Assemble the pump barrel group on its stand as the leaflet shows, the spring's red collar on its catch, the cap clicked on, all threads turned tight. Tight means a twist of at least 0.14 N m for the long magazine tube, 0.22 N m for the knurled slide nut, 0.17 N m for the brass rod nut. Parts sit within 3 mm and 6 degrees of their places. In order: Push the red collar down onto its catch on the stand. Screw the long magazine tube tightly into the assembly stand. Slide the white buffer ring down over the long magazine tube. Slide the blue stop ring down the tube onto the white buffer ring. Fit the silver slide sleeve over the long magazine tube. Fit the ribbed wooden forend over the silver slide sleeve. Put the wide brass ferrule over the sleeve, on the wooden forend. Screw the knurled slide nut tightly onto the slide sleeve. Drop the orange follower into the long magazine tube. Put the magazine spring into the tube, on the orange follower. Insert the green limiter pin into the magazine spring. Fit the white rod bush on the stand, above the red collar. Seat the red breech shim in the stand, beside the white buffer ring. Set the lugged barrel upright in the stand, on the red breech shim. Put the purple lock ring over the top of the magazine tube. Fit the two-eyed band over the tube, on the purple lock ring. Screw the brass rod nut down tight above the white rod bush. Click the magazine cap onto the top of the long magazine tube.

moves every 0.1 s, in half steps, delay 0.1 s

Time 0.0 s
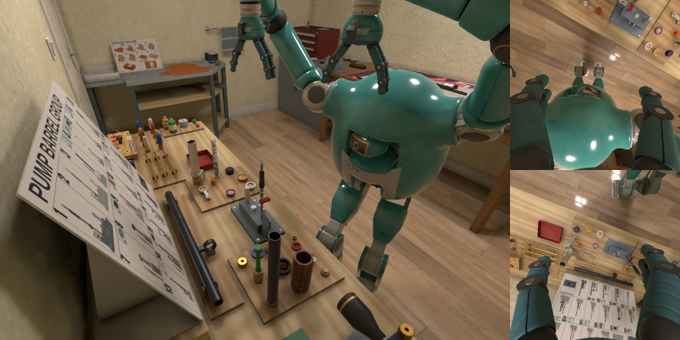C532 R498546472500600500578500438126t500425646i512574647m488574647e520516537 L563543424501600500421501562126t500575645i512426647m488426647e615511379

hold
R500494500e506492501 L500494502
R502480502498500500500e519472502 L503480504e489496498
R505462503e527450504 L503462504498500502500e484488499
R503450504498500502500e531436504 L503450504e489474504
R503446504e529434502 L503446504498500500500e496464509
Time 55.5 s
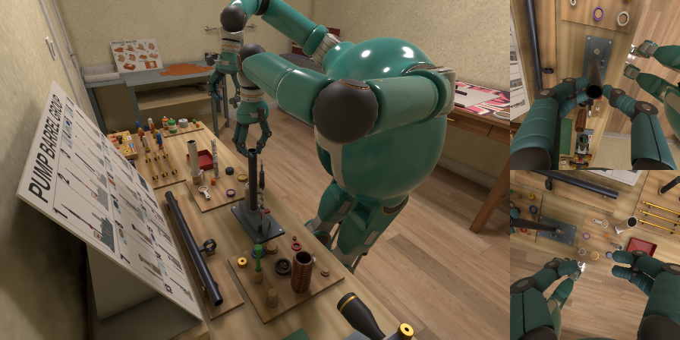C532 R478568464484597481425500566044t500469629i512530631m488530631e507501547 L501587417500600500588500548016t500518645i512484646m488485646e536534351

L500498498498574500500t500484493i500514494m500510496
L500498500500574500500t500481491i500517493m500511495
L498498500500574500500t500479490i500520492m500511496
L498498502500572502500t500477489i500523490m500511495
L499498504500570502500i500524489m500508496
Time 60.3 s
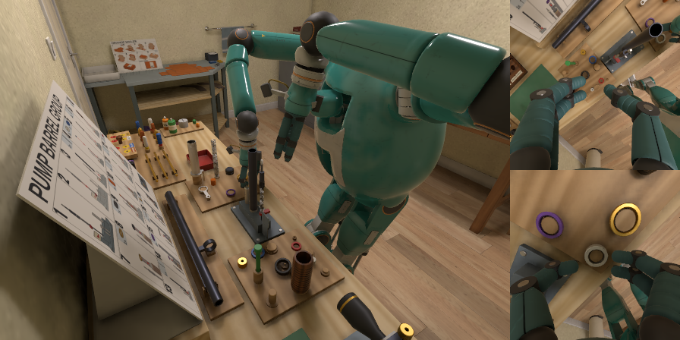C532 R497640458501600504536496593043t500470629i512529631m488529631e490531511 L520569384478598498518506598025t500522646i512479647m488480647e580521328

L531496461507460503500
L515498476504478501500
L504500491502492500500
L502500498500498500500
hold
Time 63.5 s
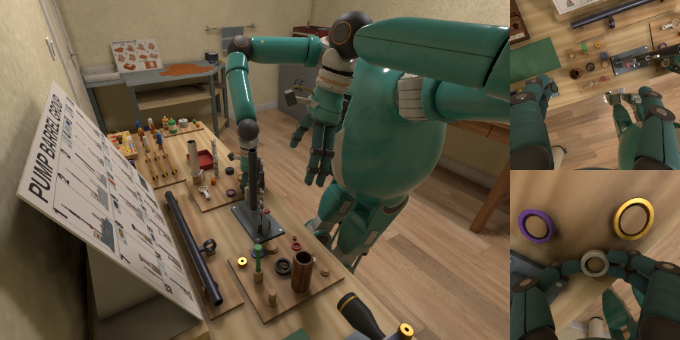C532 R497647458501600504536496593033t500474629i512523630m488523631e489536510 L528568375476597496485501599126t500575645i512426646m488426647e596519327

Rt500505498
Rt500506498i500495498m500494498
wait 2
R500486500t500506498 Lt500491500i500509500m500508500
R500470498 Lt500487500i500512500m500512500
R499452486500502500500 Lt500488500i500512500m500511500
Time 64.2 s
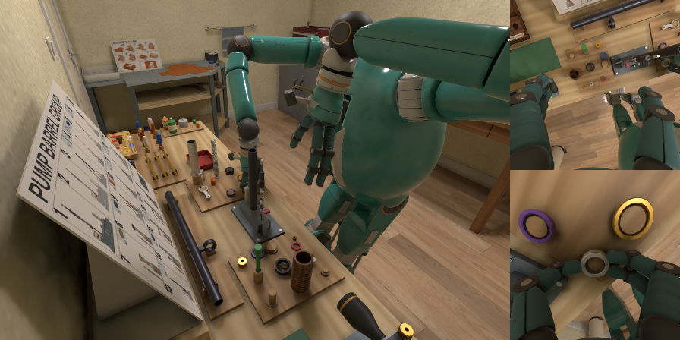C532 R497645458501600504536496593031t500475629i512523630m488523630e490534510 L528568374476597496485501599122t500570646i512431647m488431647e596519327

R498438470500506500500 Lt500491500i500511500m500511500
R493420458500508500500 Lt500494500i500512500m500511500
R492406453500508498500e511446485 Lt500495500i500512500m500511500
R492402451500510498500e515446485 Lt500495500i500511500m500511500
R492402453500510498500e516452487 Lt500493500i500512495m500511498
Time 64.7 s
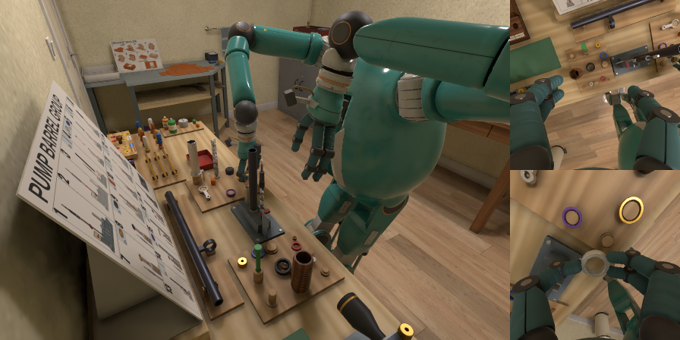C532 R496624448502600503541496591031t500475629i512523630m488523630e492522508 L528568374476597496485501599091t500557646i512450647m488448647e596519327

R494400454500512500500 Lt500492499i500512490m500511493
R497404458500512498500 Lt500492500i500513485m500512488
R499398457500514498500 Lt500491497i500509488m500512486
R502398459500518500500 Lt500491493i500504493m500504493
R509402453500522500500 Lt500491491i500502498m500503495
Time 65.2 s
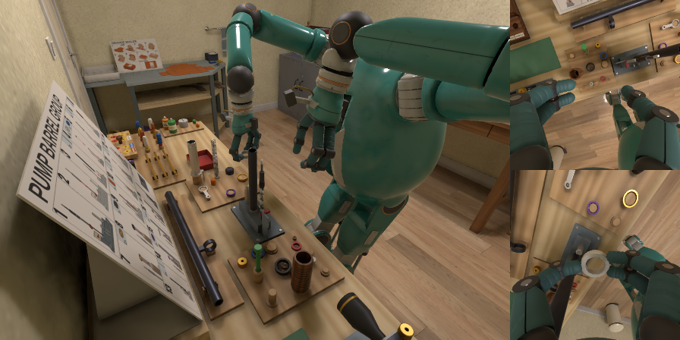C532 R494597436503600503553496585031t500475629i512523630m488523630e497509504 L528568374476597496485501599060t500545644i512469632m488467634e596519327

R515412446500526500500 Lt500489487m500502498
R523436434500532500500 Lt500491495i500502499m500501499
R528462427500534500500 Lt500495502i500505498m500505498
R518500449502528500500 Lt500503503i500499500m500501500
R509524474500518500500e510504469 Lt500500495i500499500m500500499
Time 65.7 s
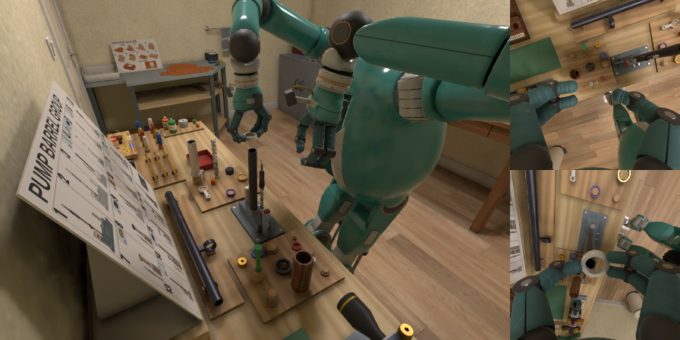C532 R500580420503600503574496567031t500475629i512523630m488523630e504504490 L528568374476597496485501599044t500532636i512472630m488471631e596519327

R500526492500508500500 Lt500497496i500501500m500502499
R500514500 Lt500500497i500499501m500499500
R500508502 Lt500500499i500501500m500501500
R500506500 Lt500500498i500498501m500498501
R500504500 Li500499500
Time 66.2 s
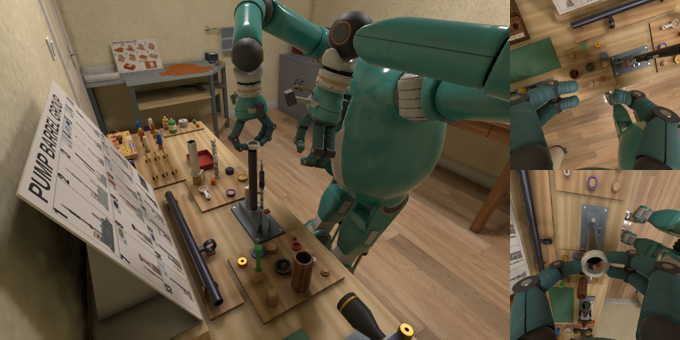C532 R500584418503600503578496563031t500475629i512523630m488523630e504505488 L528568375476597496485501599044t500532631i512471630m488471630e596519327

R500504500
hold
hold
hold
R498508500
R498514500
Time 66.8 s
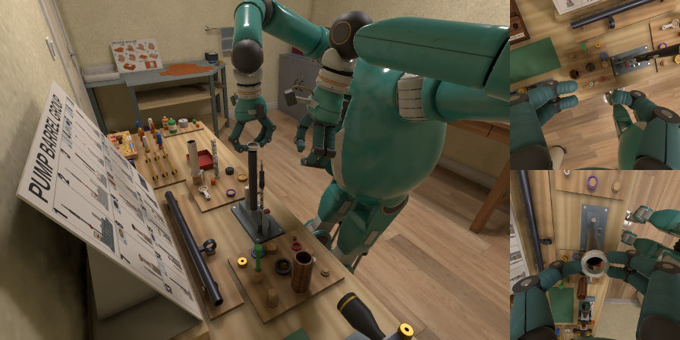C532 R500585418503600503577496563031t500475629i512523630m488523630e504505488 L528568374476597496485501599044t500531630i512470631m488470631e597519327

R498514500
R498512500
R500516500498502498500
R500518500495502495500
R498520500487500488500
